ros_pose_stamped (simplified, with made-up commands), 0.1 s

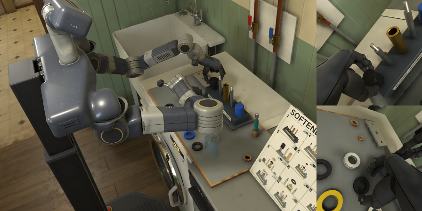R 471 79 897, 0 0 -100, 77 64 0, 51, tips 15 14 125, 24 80 125, 6 80 125, -10 40 66, -21 39 59. L 615 111 958, 0 1 -100, -93 36 0, 34, tips 16 -22 124, 24 -71 126, 6 -71 125, -10 -40 62, -21 -39 56. Base. Camera 44 -940 1839, 20 74 -64, 92 -37 -15
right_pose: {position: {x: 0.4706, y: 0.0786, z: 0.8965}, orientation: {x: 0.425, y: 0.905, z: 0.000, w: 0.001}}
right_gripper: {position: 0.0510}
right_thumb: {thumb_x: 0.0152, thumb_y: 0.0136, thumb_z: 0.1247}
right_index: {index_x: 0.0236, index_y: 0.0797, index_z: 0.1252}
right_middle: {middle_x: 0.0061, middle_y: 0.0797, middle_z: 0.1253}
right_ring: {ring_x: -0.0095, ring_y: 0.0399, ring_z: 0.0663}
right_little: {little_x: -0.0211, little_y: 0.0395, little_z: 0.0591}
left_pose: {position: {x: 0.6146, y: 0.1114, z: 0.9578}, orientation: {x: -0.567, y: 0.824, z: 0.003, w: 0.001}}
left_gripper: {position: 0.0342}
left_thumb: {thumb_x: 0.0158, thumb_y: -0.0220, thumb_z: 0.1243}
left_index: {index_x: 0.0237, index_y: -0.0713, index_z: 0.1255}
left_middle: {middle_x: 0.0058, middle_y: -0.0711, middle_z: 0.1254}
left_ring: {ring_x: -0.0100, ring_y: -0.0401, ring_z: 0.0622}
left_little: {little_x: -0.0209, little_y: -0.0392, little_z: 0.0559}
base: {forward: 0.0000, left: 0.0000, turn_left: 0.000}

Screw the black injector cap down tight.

right_pose: {position: {x: 0.4705, y: 0.0788, z: 0.8965}, orientation: {x: 0.425, y: 0.905, z: 0.000, w: 0.001}}
right_gripper: {position: 0.0514}
right_thumb: {thumb_x: 0.0148, thumb_y: 0.0133, thumb_z: 0.1242}
right_index: {index_x: 0.0234, index_y: 0.0802, index_z: 0.1250}
right_middle: {middle_x: 0.0061, middle_y: 0.0806, middle_z: 0.1253}
right_ring: {ring_x: -0.0096, ring_y: 0.0399, ring_z: 0.0664}
right_little: {little_x: -0.0218, little_y: 0.0396, little_z: 0.0586}
left_pose: {position: {x: 0.6151, y: 0.1115, z: 0.9577}, orientation: {x: -0.363, y: 0.932, z: 0.002, w: -0.001}}
left_gripper: {position: 0.0193}
left_thumb: {thumb_x: 0.0152, thumb_y: -0.0285, thumb_z: 0.1228}
left_index: {index_x: 0.0233, index_y: -0.0667, index_z: 0.1246}
left_middle: {middle_x: 0.0058, middle_y: -0.0676, middle_z: 0.1239}
left_ring: {ring_x: -0.0101, ring_y: -0.0402, ring_z: 0.0609}
left_little: {little_x: -0.0202, little_y: -0.0392, little_z: 0.0551}
